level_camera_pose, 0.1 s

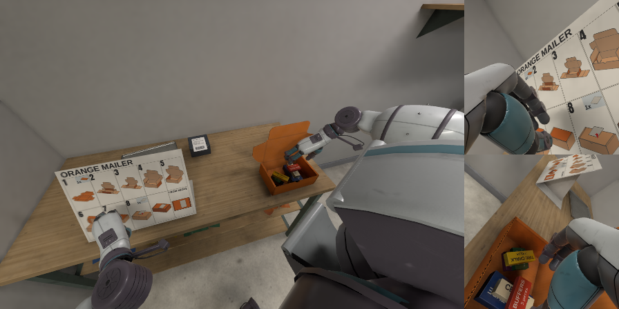R 320 542 511, -4 97 23, -98 1 -19, 75, tips 21 10 153, 30 106 155, 6 105 155. L -384 542 207, -45 79 41, 58 61 -54, 13, tips 21 -42 153, 30 -75 154, 6 -75 154. Base. Head -42 45. Camera 1522, 0 71 71, 100 0 0
R580636378496597523402501481075t500500500i500500500m500500500 L404635302455579541558561446013t500500500i500500500m500500500 B500500500 E500500

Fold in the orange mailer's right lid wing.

R574635378496597523402500480076 Li500500499 B493490493 E501500
